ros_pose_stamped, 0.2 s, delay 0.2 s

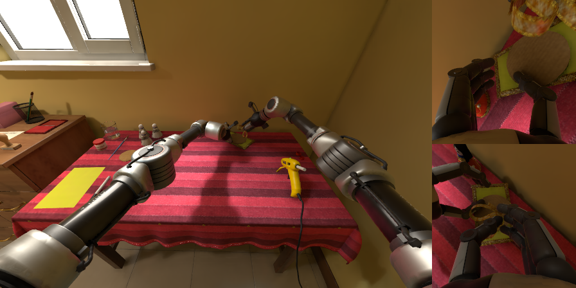R 874 -162 97, 53 41 -74, 71 -69 12, 0, tips 0 -11 144, 23 -3 144, 0 7 148, -23 -3 144. L 891 -62 42, 77 -32 -55, -63 -46 -62, 33, tips 0 26 145, 23 -25 146, 0 -25 147, -23 -25 147. Base. Camera 136 1 521, 80 1 -59, 1 -100 0
right_pose: {position: {x: 0.8736, y: -0.1616, z: 0.0968}, orientation: {x: -0.851, y: -0.384, z: -0.347, w: 0.085}}
right_gripper: {position: 0.0000}
right_thumb: {thumb_x: 0.0000, thumb_y: -0.0110, thumb_z: 0.1438}
right_index: {index_x: 0.0230, index_y: -0.0027, index_z: 0.1442}
right_middle: {middle_x: 0.0000, middle_y: 0.0067, middle_z: 0.1477}
right_ring: {ring_x: -0.0230, ring_y: -0.0027, ring_z: 0.1442}
left_pose: {position: {x: 0.8912, y: -0.0625, z: 0.0423}, orientation: {x: -0.719, y: 0.507, z: -0.463, w: 0.106}}
left_gripper: {position: 0.0334}
left_thumb: {thumb_x: 0.0000, thumb_y: 0.0262, thumb_z: 0.1447}
left_index: {index_x: 0.0230, index_y: -0.0248, index_z: 0.1465}
left_middle: {middle_x: 0.0000, middle_y: -0.0249, middle_z: 0.1466}
left_ring: {ring_x: -0.0230, ring_y: -0.0249, ring_z: 0.1468}
base: {forward: 0.0000, left: 0.0000, turn_left: 0.000}

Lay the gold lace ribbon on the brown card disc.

right_pose: {position: {x: 0.9033, y: -0.1492, z: 0.0826}, orientation: {x: -0.850, y: -0.355, z: -0.380, w: 0.087}}
right_thumb: {thumb_x: 0.0000, thumb_y: -0.0038, thumb_z: 0.1409}
right_index: {index_x: 0.0230, index_y: -0.0020, index_z: 0.1442}
right_middle: {middle_x: 0.0000, middle_y: -0.0034, middle_z: 0.1437}
right_ring: {ring_x: -0.0230, ring_y: -0.0025, ring_z: 0.1442}
left_pose: {position: {x: 0.8913, y: -0.0625, z: 0.0383}, orientation: {x: -0.719, y: 0.508, z: -0.461, w: 0.107}}
left_gripper: {position: 0.0401}
left_thumb: {thumb_x: 0.0000, thumb_y: 0.0331, thumb_z: 0.1463}
left_index: {index_x: 0.0230, index_y: -0.0249, index_z: 0.1464}
left_middle: {middle_x: 0.0000, middle_y: -0.0250, middle_z: 0.1465}
left_ring: {ring_x: -0.0230, ring_y: -0.0255, ring_z: 0.1467}
